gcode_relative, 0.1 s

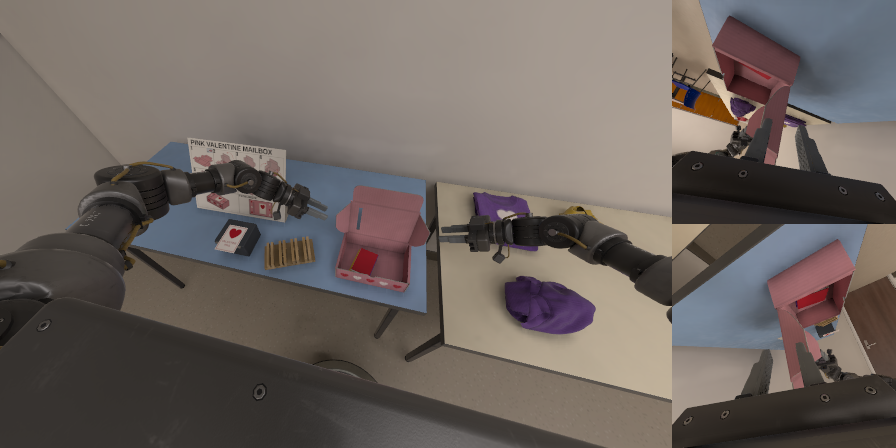R 606 -224 185, 16 81 -56, -96 26 10, 33. L 607 175 185, 16 -81 -56, 96 25 -9, 33. Base. Camera 123 17 774, 60 14 -79, 23 -97 0

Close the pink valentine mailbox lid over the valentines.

T1 G91 G1 X3.7 Y4.5 Z-1.1 A-0.3 B0.4 C3.9 S33.3
T2 G91 G1 X3.4 Y-4.5 Z-1.0 A0.1 B0.2 C-3.9 S33.3
